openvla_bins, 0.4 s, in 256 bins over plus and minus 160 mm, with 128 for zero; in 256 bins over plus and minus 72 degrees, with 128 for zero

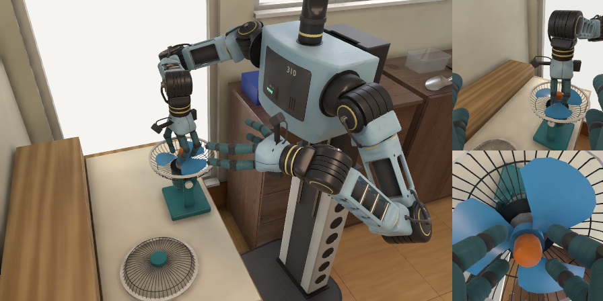R -129 1 1113, -1 80 60, -67 -45 59, 34, tips 19 -25 131, 19 25 131, -19 25 131, -19 -26 131. L 14 -19 803, -77 -26 58, 63 -41 66, 112, tips 19 66 131, 19 -66 131, -19 -66 131, -19 66 131. Base. Camera 883, 2 -81 -59

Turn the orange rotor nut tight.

132 124 132 127 112 117 75 128 128 128 128 128 128 128 128 128 128 128 128 128 128 128 128 128 128 255 128 128 128 128 128 128 128 128 128 128 128 128 128 128 128
